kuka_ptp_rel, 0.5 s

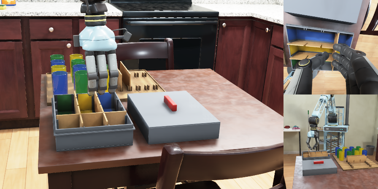R joints -4 44 -13 96 11 36 48, 785 -86 907, 8 -5 -100, 46 -88 8, 9, tips 0 -17 175, 30 15 178, 0 15 178, -30 15 178. Torso joints 534. Camera 1055 -1082 1247, -14 93 -33, 99 16 3

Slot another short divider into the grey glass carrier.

PTP_REL {A1 -3.82, A2 -0.99, A3 5.74, A4 0.32, A5 -4.26, A6 1.14, A7 -9.36}
GRIP(9.6)
